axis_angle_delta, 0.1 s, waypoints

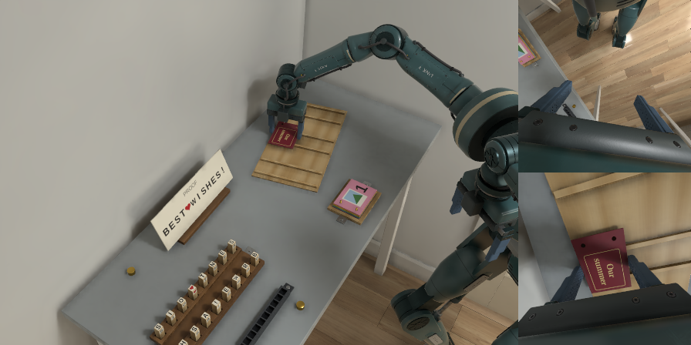R 402 -639 26, 0 -1 -100, -79 62 -1, 79. L 284 53 320, 0 0 -100, 0 100 0, 110. Base. Camera 880 534 1155, -22 -66 -72, -95 32 0

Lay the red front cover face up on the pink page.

right position: -0.1 0.3 1.9; rotation: 0.29 0.95 0.07 0.5; gripper: 7.4
